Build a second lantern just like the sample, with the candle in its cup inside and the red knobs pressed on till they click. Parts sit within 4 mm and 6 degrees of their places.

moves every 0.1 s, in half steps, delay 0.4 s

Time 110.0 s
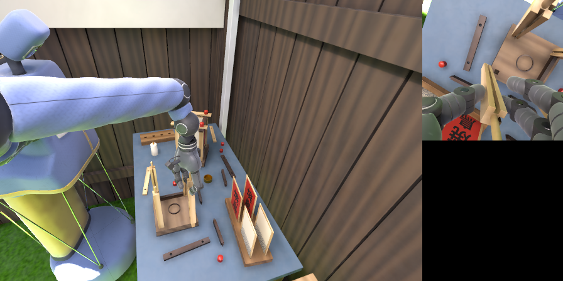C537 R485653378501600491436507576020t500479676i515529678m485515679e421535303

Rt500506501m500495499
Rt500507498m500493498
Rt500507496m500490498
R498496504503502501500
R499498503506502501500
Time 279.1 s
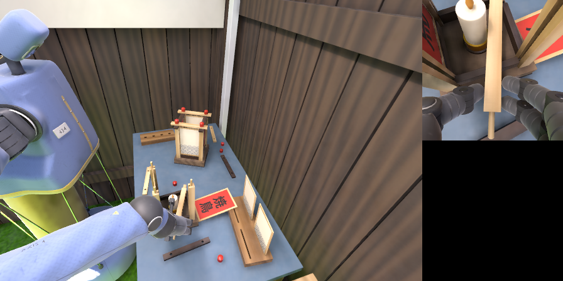C537 R473694365504587550600500492021t500478677i515521678m485522678e387593254

Rt500517492i500487495m500488495
Rt500517493m500488496
hold
Rt500516494
hold
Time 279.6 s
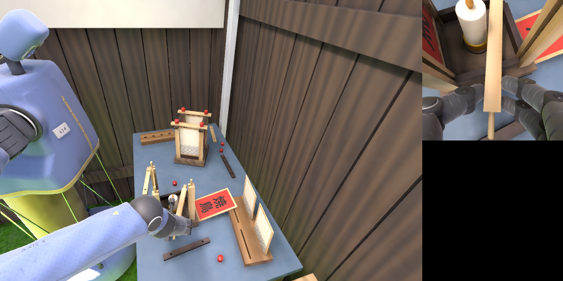C537 R473694365504587550600500492017t500480676i515519678m485520677e387593254

hold
R501486502
R504474502
R501460502
R499446503
R499424503e489480498
R499408503e487472499
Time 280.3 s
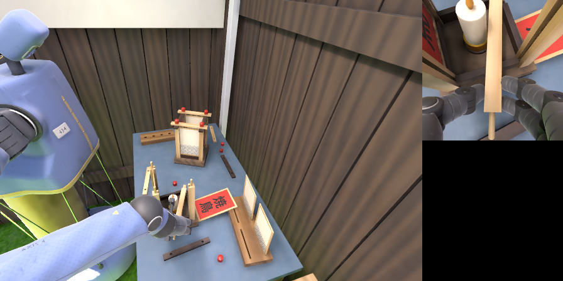C537 R473692365504587550600500492016t500480676i515519678m485520677e387592254

R498398501e487472499
R499390503501500502500e487468499
R499386503
R498388504
R498388504e497466507
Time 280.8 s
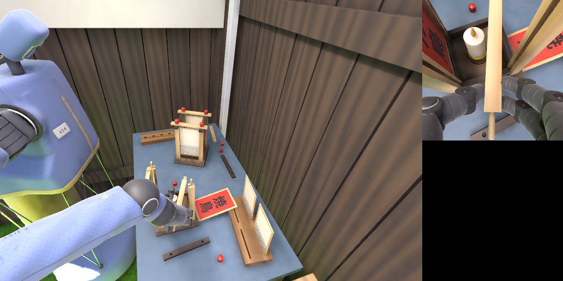C537 R474677364505587550600499491016t500480676i515519678m485520677e384588254

R497394507498496501500e504458512
R491416526494486502500e527450525
R487442548488474501500e549438539
R485462559486466500500
R482476561484464499500
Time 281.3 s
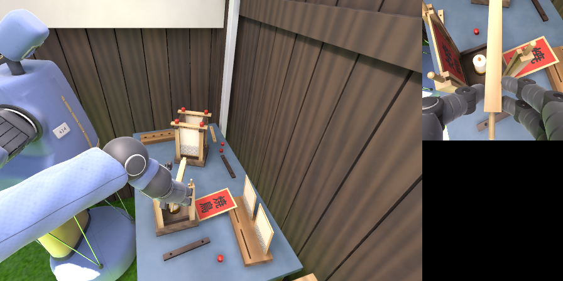C537 R474644364505586550600500491016t500480676i515519678m485520677e382576256

R481484560484466499500
R480486558486466497500e547432557
R480486558485466496500e537418564
R478486559485466496500e537428564
R478490559487466495500e541444562
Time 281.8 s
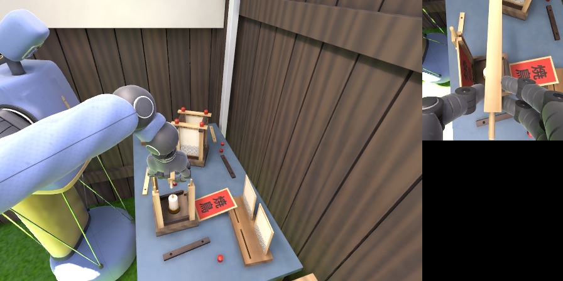C537 R470633375495591541599499514016t500480676i515519678m485520677e394562266

R480492558488466494500e538452559
R480492558487466492500
R478492559489466491500
R478492559489466491500
R477494558489466491500e525460561
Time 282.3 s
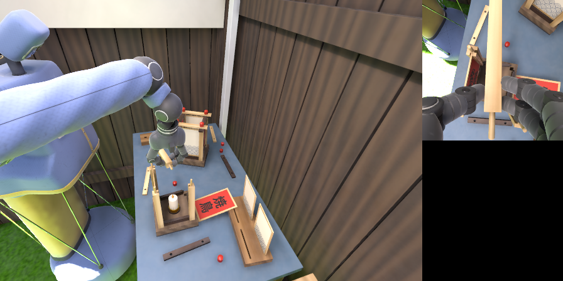C537 R465631390488596525589500545016t500480676i515519678m485520677e406543283

R478494559490466490500e521460561
R477496558492466489500e518464558
R478496556492466489500
R478496556494466487500
R477496558494466487500
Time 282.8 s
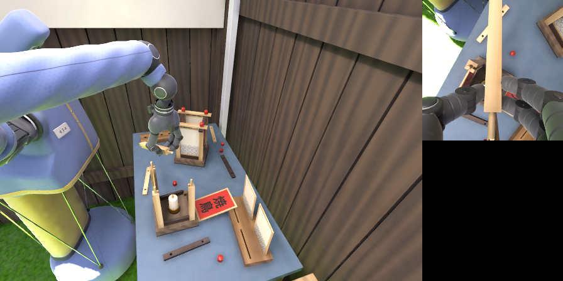C537 R460630405490599509570500571016t500480676i515519678m485520677e415530301

R477496558494468487500
R477498558495468486500e507472551
R476498556497466485500
R476498556497466485500
R477498555500466486500
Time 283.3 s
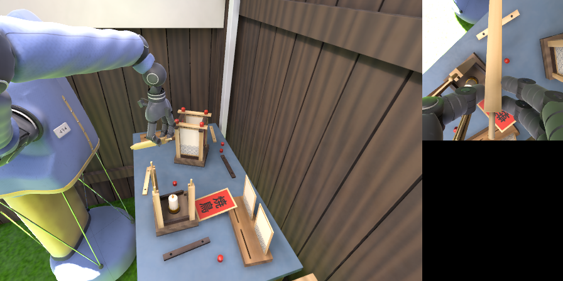C537 R454629420500600500543500590016t500480676i515519678m485520677e419520318

R478498556500466486500e502482538
R477500555500466486500
R476500556501466484500
R476502556501466484500
R478500552503466486500e518510519
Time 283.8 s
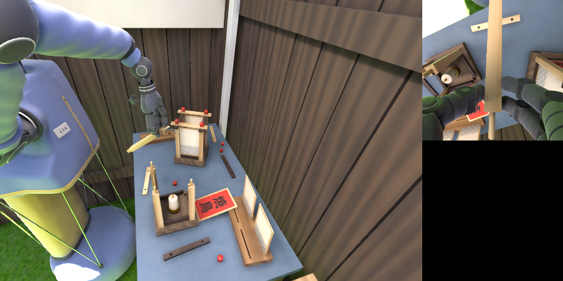C537 R449629435515599499513499599016t500480676i515519678m485520677e421513332

R476500553505466487500
R479502554507466485500
R477502555507466485500
R477502555505466487500
R479502554507466485500
